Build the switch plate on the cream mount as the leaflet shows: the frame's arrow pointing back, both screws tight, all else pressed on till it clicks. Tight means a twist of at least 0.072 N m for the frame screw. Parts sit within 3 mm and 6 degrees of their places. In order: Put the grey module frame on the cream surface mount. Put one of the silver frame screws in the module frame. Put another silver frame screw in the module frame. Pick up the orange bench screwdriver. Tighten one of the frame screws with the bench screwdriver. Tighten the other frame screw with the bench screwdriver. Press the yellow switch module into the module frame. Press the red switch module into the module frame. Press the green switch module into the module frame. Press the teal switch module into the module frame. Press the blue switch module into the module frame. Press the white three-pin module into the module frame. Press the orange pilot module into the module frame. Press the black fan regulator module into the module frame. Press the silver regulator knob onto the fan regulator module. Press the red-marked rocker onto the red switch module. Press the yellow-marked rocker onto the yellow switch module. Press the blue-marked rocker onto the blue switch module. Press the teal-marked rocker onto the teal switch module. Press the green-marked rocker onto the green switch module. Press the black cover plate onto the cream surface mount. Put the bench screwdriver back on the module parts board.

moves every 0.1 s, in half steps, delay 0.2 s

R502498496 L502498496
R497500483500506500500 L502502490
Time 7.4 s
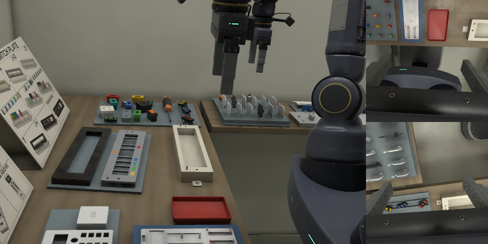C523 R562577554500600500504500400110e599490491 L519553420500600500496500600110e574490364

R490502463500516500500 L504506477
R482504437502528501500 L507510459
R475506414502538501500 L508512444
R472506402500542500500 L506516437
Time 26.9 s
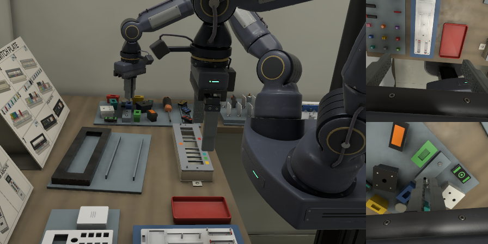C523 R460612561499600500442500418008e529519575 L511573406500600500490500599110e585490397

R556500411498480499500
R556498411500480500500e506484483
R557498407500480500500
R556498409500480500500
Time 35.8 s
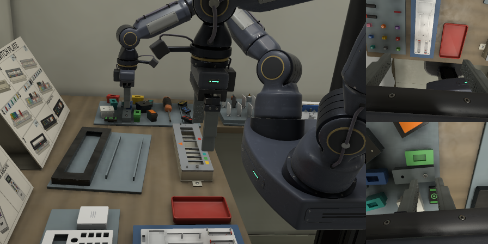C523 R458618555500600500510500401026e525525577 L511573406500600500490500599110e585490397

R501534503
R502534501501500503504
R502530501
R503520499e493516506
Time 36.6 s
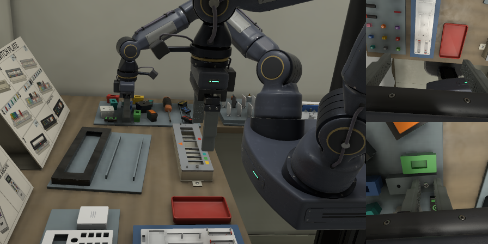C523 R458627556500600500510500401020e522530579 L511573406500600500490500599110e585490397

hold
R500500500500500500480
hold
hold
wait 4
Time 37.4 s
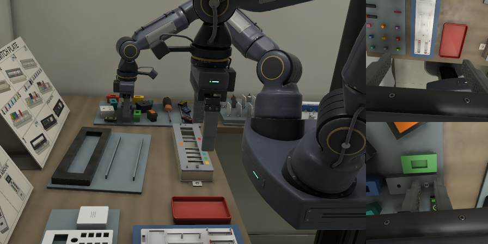C523 R458627556500600500510500401020e522530579 L511573406500600500490500599110e585490397

R503500499
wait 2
R503488499
R503466499
R511440496
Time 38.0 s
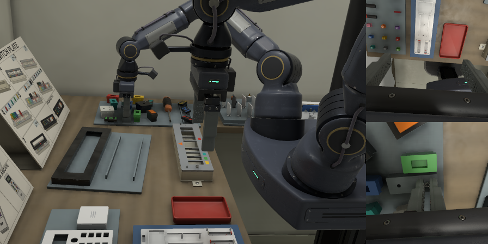C523 R457627556500600500510500401008e522530579 L511573406500600500490500599110e585490397

R524420491
R547428484
R573454474
R589480468e556452497
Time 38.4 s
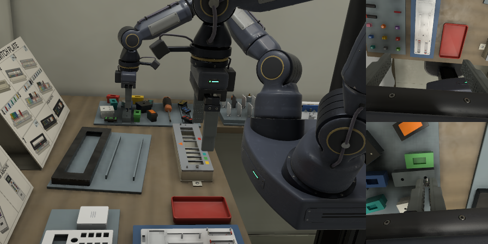C523 R460617555499600500510500401008e527523577 L511573406500600500490500599110e585490397

R596492467e556458497
R598498467
R597500465
R594500466
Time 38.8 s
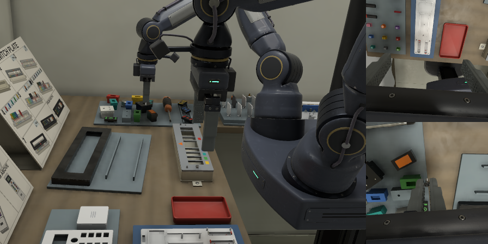C523 R477610549499600500510500401008e539512576 L511573406500600500490500599110e585490398

R594500466
R586508469
R573522474
R552532482
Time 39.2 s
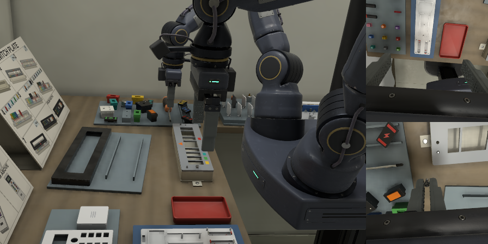C523 R497611541499600500510500401008e551503571 L511573406500600500490500599110e585490398

R528536491
R511530496
R503514499
hold
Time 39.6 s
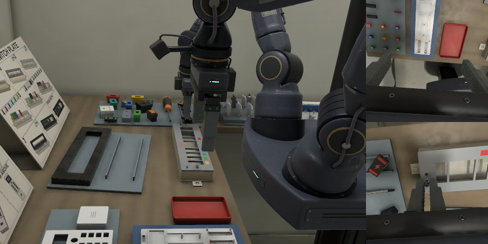C523 R509617537500600500510500401008e552501570 L511573406500600500490500599110e585490398

hold
hold
R500500500
R499504502
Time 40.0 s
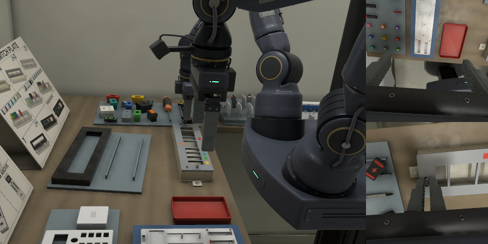C523 R509619537500600500510500401008e550502570 L511573406500600500490500599110e585490398

R501508503
R502510501e493510510
R502508501e493510510
R502508501
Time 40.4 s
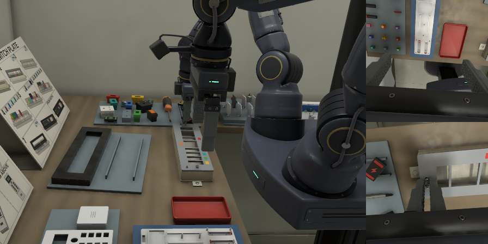C523 R508620537500600500510500401008e549503571 L511573406500600500490500599110e585490398

R503508499
R503508499
R500508500499500502500
R500508500
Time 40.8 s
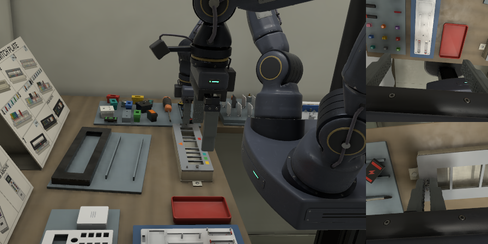C523 R508622537500600500510500401008e547505572 L511573406500600500490500599110e585490398

R503506499
hold
R503498499500500500500
hold
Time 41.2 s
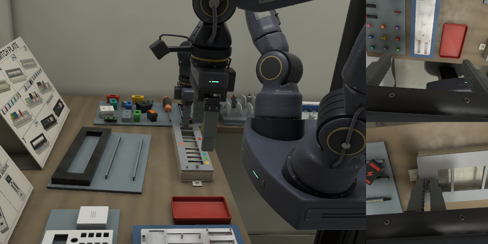C523 R508624538499600500510500401008e546506573 L511573406500600500490500599110e585490398

hold
hold
hold
hold
R503498499500500500515
R503498499500500500512
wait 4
R500498500
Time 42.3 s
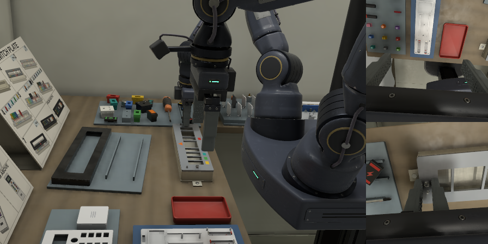C523 R508624538499600500510500401020e546506573 L511573406500600500490500599110e585490398

R499482502
R499460508500500500520
R496454524500482500500
R487462543500458500500
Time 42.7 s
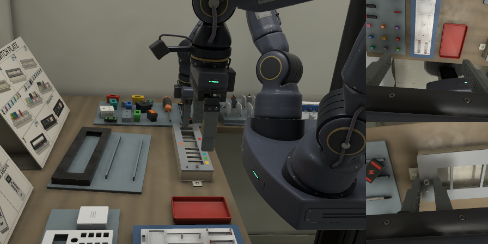C523 R508621538500600500510500401020e547505572 L511573406500600500490500599110e585490398

R482478555500446500500
R480490559500440500500
R481496562500436500500
R482498560500438500500e512516527
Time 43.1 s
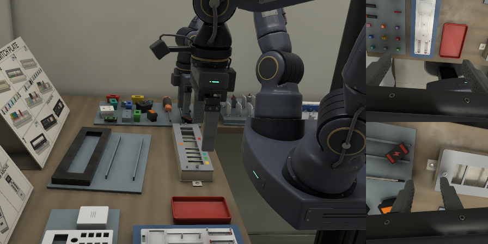C523 R505615547500600500539500408040e556501571 L511573406500600500490500599110e585490398

R483498562502438501500e511520529
R483500562502438501500
R482498560502438501500
R481498562500436500500
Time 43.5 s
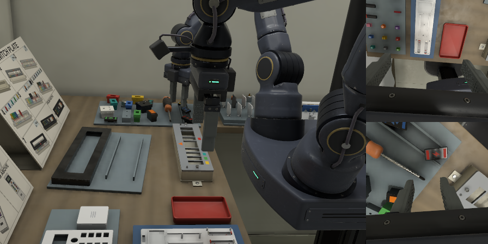C523 R501614560500600500576500435040e558505577 L511573406500600500490500599110e585490398

R481498562500438500500
R481500562502438501500
R484500554502442501500
R485500548502450501500
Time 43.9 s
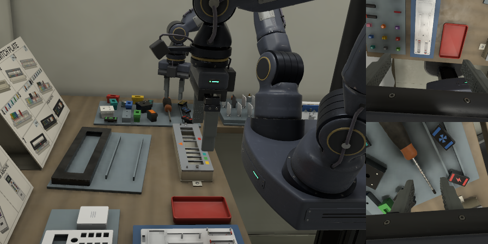C523 R496614574500600499597499476040e559510583 L511573406500600500490500599110e585490398

R489504539500466500500e502526525
R492510532500480500500e500526524
R494508517
R499502506
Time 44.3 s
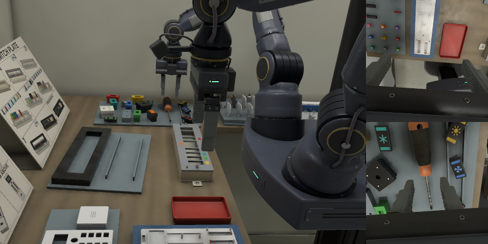C523 R493615584501600499600499508040e560515588 L511573406500600500490500599110e585490398

hold
hold
R503512499
R503528499
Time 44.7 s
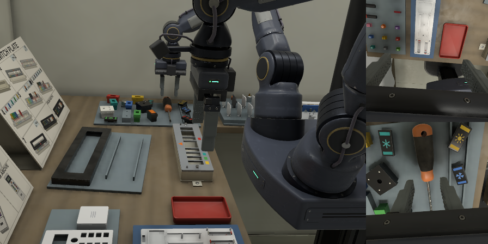C523 R493616585500600500600500510040e559517590 L511573406500600500490500599110e585490398

R503540499
R502542501
R503540499
R503536499
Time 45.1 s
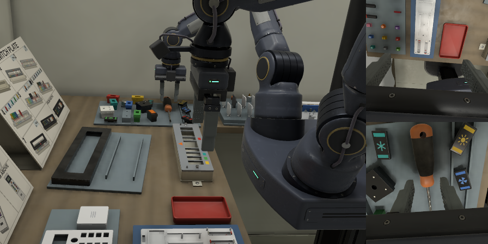C523 R493623585500600500600500509040e558520592 L511573406500600500490500599110e585490398

R503528499
R503520499
R503508499502498501500
hold
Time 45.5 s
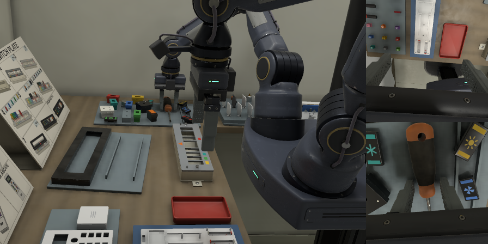C523 R493630585500600500600500509040e555524594 L511573406500600500490500599110e585490398

hold
hold
R500500500499500502460 L499498506501504503460
L495496515504510506460
R503498499 L493496525507518508460
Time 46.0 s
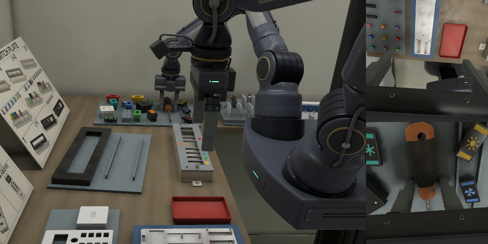C523 R493631585500600500599500510040e554525594 L511573406500600500490500599110e585490398

R503492499 L490494531508522510500
R503474499 L489494534508522510460
R503450499500502500500 L489494534508524510474
R502424496503508499500e522458475 L489494534508524510500
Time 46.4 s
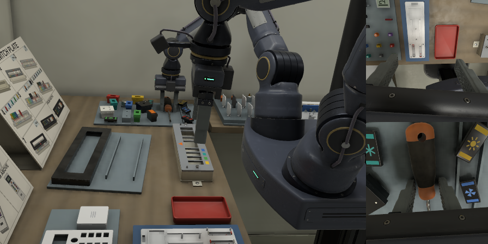C523 R493631585499600500599501510029e555525594 L509572411495600504502496600081e586490397

R501410492504518500500e523448464 L487494534510524511500
R500418480509538500500e511446457 L489494534510524511500
R500434465512556499500 L488494536510524511500
R502454452514562498500 L489494534508522510500
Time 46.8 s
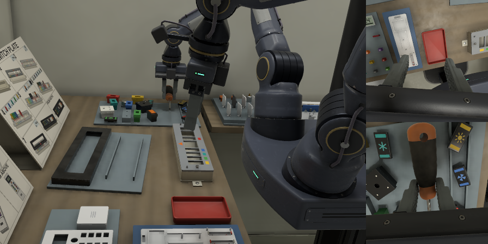C523 R493617585500600502600500504027e559516589 L506571419489599512519490598055e586490397

R501464444515564496500 L488492536508524510500
R501472439514566493500 L490492537510524511500
R503478435512566492500 L489492534509522513500
R504480434511564490500 L491494535509522513500
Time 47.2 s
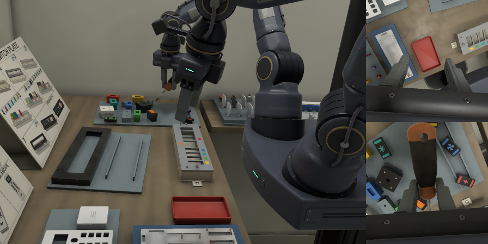C523 R493606576504599511592501461027e556507579 L503570427484597521538486592055e585490398

R504478434509564489500e456512491 L491492535508524510500
R504478434508566488500 L491492535508524510500
R504480432506566487500 L490492537508524510500
R503478429506566487500 L490494537510524511500
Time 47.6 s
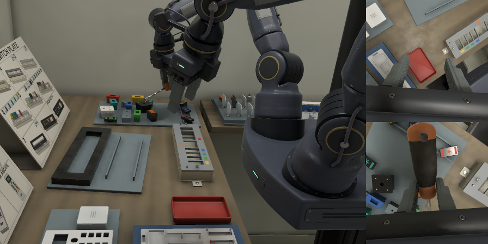C523 R493601562518597515563500422027e548507576 L501569435481593530554484583055e584490398

R504478427505566485500 L489492534510524511500
R502478427503566484500 L491492535510522511500
R502478427500566485500e469512490 L492492538510522511500
R502478427498564486500e478508495 L492492536508524510500
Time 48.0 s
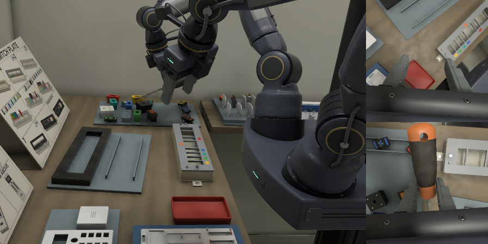C523 R493597547533594507519500402027e539509572 L498567443480589540569484570055e581490399

R501476424496566485500e485504493 L491492535508524510500
R499478425495566487500 L491492535510524511500
R499478425492566488500 L491492535510524511500
R497476424491566487500 L492492536508524510500
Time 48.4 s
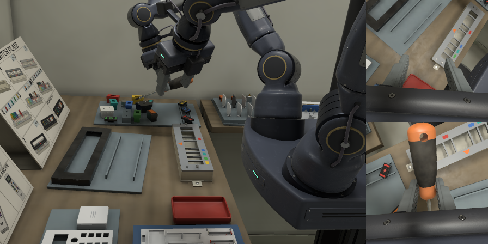C523 R493593531542590487471500404027e534511570 L496566451481585549581486556055e577490400

R494476425490564489500 L492492536508522510500
R493478422489566491500 L492492536510522511500
R492478424488566492500 L491492533510522511500
R492476424485566493500e531480499 L492492536509524513500
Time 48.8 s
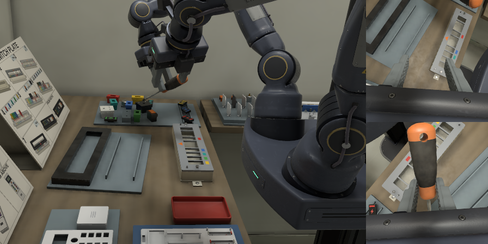C523 R492588515538584462430500429027e535509568 L493565459484580558591489540055e572490401

R492476426485564495500e537480497 L492490536508524512500
R490478434486556496500e532480492 L493492534508522510500
R491480441489546500500 L493492530509520509500
R494482449495526502500 L496494523507516508500
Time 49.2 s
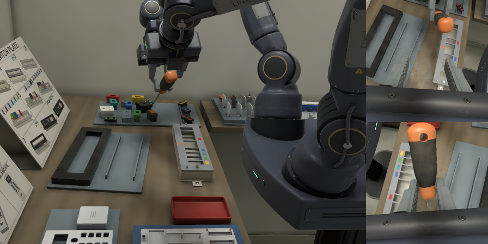C523 R490584499519578440405500469027e541504567 L491563466488575565597495523055e567491403

R499486458497510501500 L497496516504512506500
R502492477 L499498508
R501496492 L501498503502502501500
L504498502
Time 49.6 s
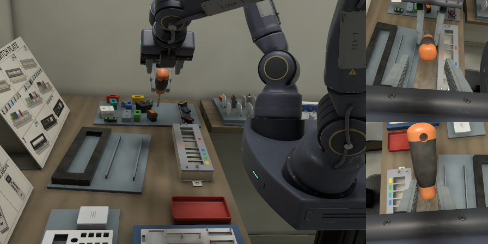C523 R488580487506575434400500491027e544501564 L490562472493571570599500511055e562492403

hold
hold
hold
L501506507500500500490
L501516518
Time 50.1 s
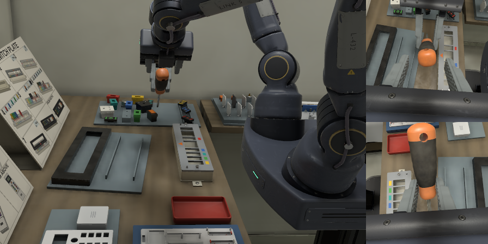C523 R488580486506574433400500491027e544501564 L490562472493570571600500510055e561492403

L498528528498502499500
L498536534
L499538537499500502500
L500534535
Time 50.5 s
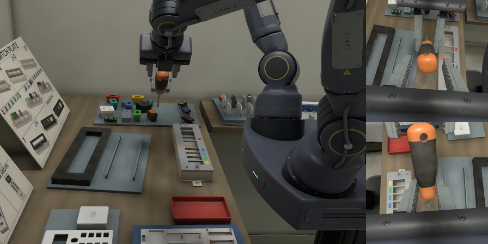C523 R488580486506574433400500491027e544501564 L489566477494571570600499509045e558492405

L499526526
L500518520
L502508510
hold
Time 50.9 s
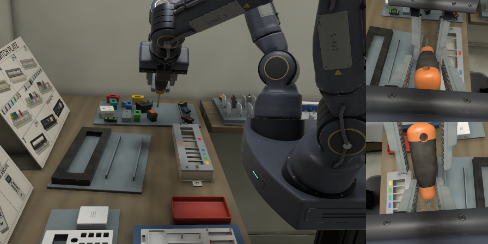C523 R488580486506574433400500491027e544501564 L488573483494571570600500509045e552494408

L503500499
L501500498500500500460
L501500498500500500460
L503498499500500500460
L503498499500500500460
